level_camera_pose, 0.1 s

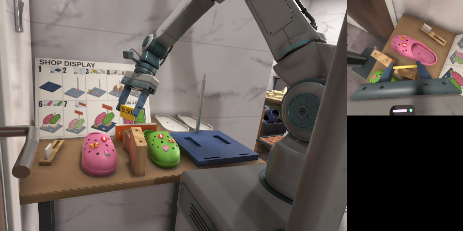R -121 205 742, -28 87 -41, -82 0 57, 59. Camera 1159, 3 27 96, 99 -11 0
R470551435472587459418500557059

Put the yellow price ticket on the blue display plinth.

R483551435480587454409501542049
